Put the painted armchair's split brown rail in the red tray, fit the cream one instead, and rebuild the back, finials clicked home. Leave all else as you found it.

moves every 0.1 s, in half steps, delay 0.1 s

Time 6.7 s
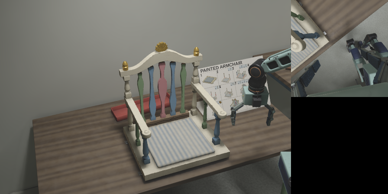C534 R603739546499600500600501492138e660622497

hold
R500496500
R500486500e500486500
R500474500e500472502
R500462500e500462500
R500454500e501460496
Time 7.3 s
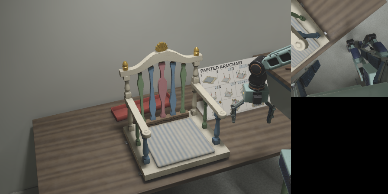C534 R603735546499600500600501492138e660619497

R500450500e503458495
R500456500e500460498
R500460500e500460500
R500460500e500460502
R500460500e500460502
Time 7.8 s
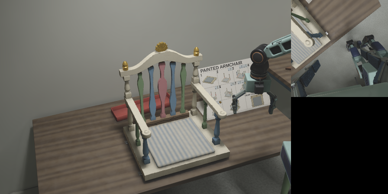C534 R603722546499600500600501492138e660608496

R500460500e500460502
R500462500e500460502
R500460500e500460500
R500462500e500460502
R500460500e500460502
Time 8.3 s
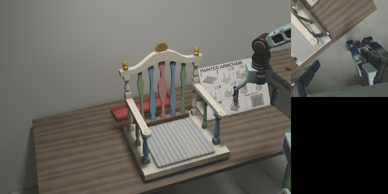C534 R603711546499600500600501492138e660597496

R500460500e500460502
R500462500e500460502
R500472500e496460507
R500486500e496476507
hold
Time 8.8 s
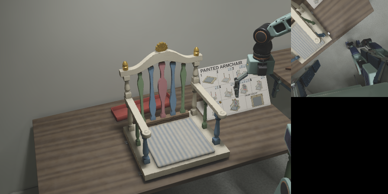C534 R603701546499600500600501492138e660586497

hold
hold
hold
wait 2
B500503502
B500507504
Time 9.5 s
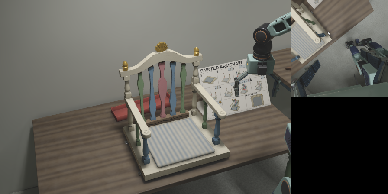C534 R603702545499600500600501492138e660585497

B500511507
B500514509
R500500500 B501517510
B501520512
B500523514
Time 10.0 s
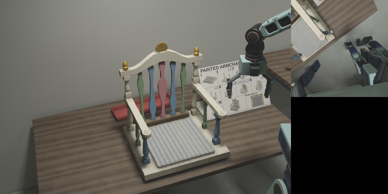C534 R594701544499600500600501496138e653585497

B500525516
B500528518
B500530519
B500532520
B501534521
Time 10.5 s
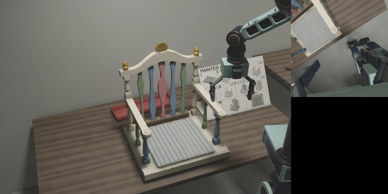C534 R575702540499600500600501502138e638585498

B501536522
B500537523
B500538524
B500538524
B500538524
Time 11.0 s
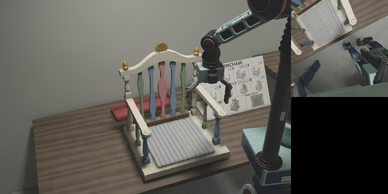C534 R550702533500600500599500511138e617585496

B500538524
B500537523
B500537523
B500536522
B500535521
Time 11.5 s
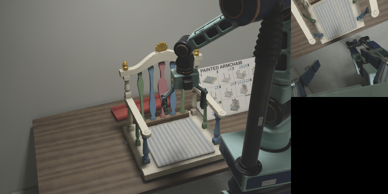C534 R525702524500600500598500520138e595585493

B501534521
B501532520
B500529518
B500526517
B500524516
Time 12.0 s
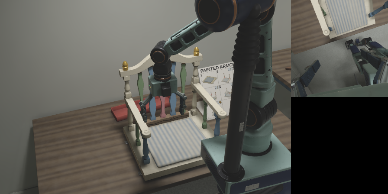C534 R505702514500600500596500527138e576585489

B500521513
B500519511
B501516510
B501512508
B500508505
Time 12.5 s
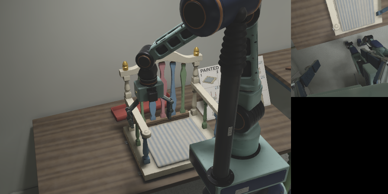C534 R493702507500600500595500532138e565585485

B500505503
hold
hold
hold
hold
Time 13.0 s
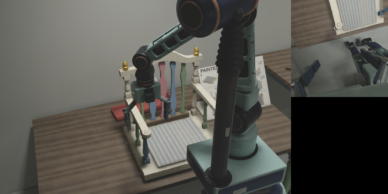C534 R491702506499600500595501532138e562585484

hold
R508494512500508500460
R517488526500516500460
R528480543500524500460
R535474556500532500460
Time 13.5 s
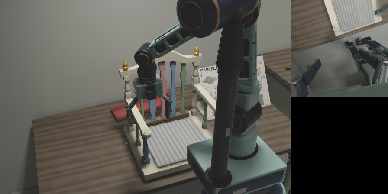C534 R494700510499600500597501525127e564584483

R538472561500536500460
R540470563500538500460
R540470563500538498468
R540472563500538498500
R539474565500538498500
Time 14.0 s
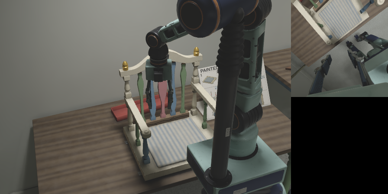C534 R504692527499600500599501490060e568584480

R539472567500538498500
R536474571502536498500
R535476577502536498500
R534478583500538500500
R531480586500538500500
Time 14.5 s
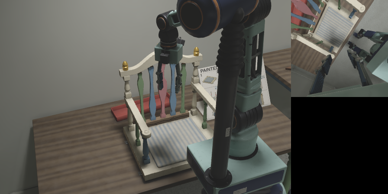C534 R514684547500600500589500455060e568584483

R530480592500536498500
R527482594502536498500
R526484599502538500500
R528484602502538500500
R527484604502538498500
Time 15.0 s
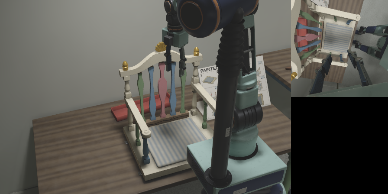C534 R522679574499600499567500426060e563586497

R526484601500536498500
R525484603500536500500
R523484605502536500500
R511488604502530500500
R495492601502520498500
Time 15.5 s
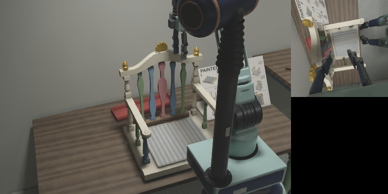C534 R529674603500600499538499408060e558593518

R477498599502510498500
R461506588
R450522553
R443534517
R442540492
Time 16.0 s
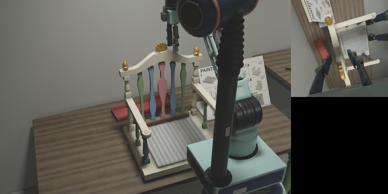C534 R520677624500600499531499405060e550610541

R448542483
R454540484
R466530489
R481516494
R495504497
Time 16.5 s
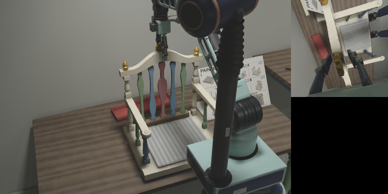C534 R508687620500600500532499405060e544612540

hold
hold
R502498502502500502500
R504498503502500502460
R504498501502500502460
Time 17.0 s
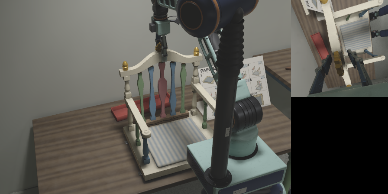C534 R508687620499600501532501405060e544612540

R500500500500500500460
R500500500500500500460
R500500502500500500460
hold
hold
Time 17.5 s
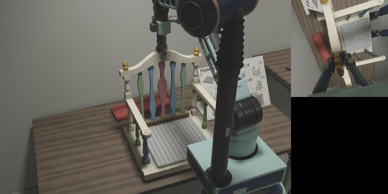C534 R508687620499600501532501405028e544611540

hold
R500496500
R500480500
R501462496
R506450481
R512450462
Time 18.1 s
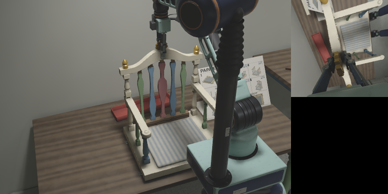C534 R508683620499600501532501405028e545611539

R518464432498498500500
R517480408498492498500
R499490398498482498500
R478492399498472498500
R466494409498466500500
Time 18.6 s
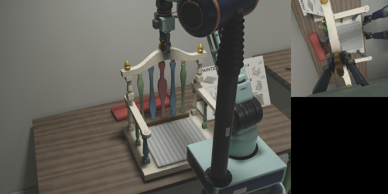C534 R511676601500600501539501408028e550597522

R458496416498464500500
R458496416498464500500
R458496416498462500500
R458494420498462502500
R455494421500464502500
